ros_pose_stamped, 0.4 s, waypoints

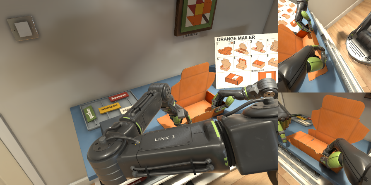R 385 -67 50, 6 48 -87, 95 23 19, 0, tips 16 42 123, 19 55 125, 5 52 125, -12 48 121, -25 51 109. L 367 170 51, -2 13 -99, -5 99 13, 0, tips 32 -78 95, 29 -110 121, 5 -40 64, -10 -38 59, -22 -37 55. Base. Camera -55 514 620, 75 -33 -58, -42 -90 -4
right_pose: {position: {x: 0.3853, y: -0.0669, z: 0.0501}, orientation: {x: -0.580, y: -0.775, z: -0.217, w: 0.126}}
right_gripper: {position: 0.0000}
right_thumb: {thumb_x: 0.0163, thumb_y: 0.0421, thumb_z: 0.1235}
right_index: {index_x: 0.0192, index_y: 0.0549, index_z: 0.1248}
right_middle: {middle_x: 0.0046, middle_y: 0.0515, middle_z: 0.1246}
right_ring: {ring_x: -0.0121, ring_y: 0.0479, ring_z: 0.1214}
right_little: {little_x: -0.0246, little_y: 0.0506, little_z: 0.1091}
left_pose: {position: {x: 0.3668, y: 0.1705, z: 0.0511}, orientation: {x: 0.028, y: -0.997, z: -0.067, w: 0.006}}
left_gripper: {position: 0.0000}
left_thumb: {thumb_x: 0.0323, thumb_y: -0.0782, thumb_z: 0.0948}
left_index: {index_x: 0.0288, index_y: -0.1101, index_z: 0.1211}
left_middle: {middle_x: 0.0051, middle_y: -0.0400, middle_z: 0.0642}
left_ring: {ring_x: -0.0100, ring_y: -0.0377, ring_z: 0.0585}
left_little: {little_x: -0.0217, little_y: -0.0373, little_z: 0.0549}
base: {forward: 0.0000, left: 0.0000, turn_left: 0.000}

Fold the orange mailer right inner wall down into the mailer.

right_pose: {position: {x: 0.3837, y: -0.0665, z: 0.0429}, orientation: {x: -0.582, y: -0.771, z: -0.216, w: 0.138}}
right_thumb: {thumb_x: 0.0176, thumb_y: 0.0721, thumb_z: 0.1075}
right_index: {index_x: 0.0197, index_y: 0.0352, index_z: 0.1150}
right_middle: {middle_x: 0.0049, middle_y: 0.0425, middle_z: 0.1205}
right_ring: {ring_x: -0.0116, ring_y: 0.0441, ring_z: 0.1193}
right_little: {little_x: -0.0365, little_y: 0.0528, little_z: 0.1099}
left_pose: {position: {x: 0.4010, y: 0.1739, z: 0.0451}, orientation: {x: 0.027, y: -0.997, z: -0.067, w: 0.005}}
left_thumb: {thumb_x: 0.0322, thumb_y: -0.0783, thumb_z: 0.0949}
left_index: {index_x: 0.0291, index_y: -0.1097, index_z: 0.1212}
left_middle: {middle_x: 0.0051, middle_y: -0.0400, middle_z: 0.0641}
left_ring: {ring_x: -0.0101, ring_y: -0.0380, ring_z: 0.0587}
left_little: {little_x: -0.0213, little_y: -0.0373, little_z: 0.0548}
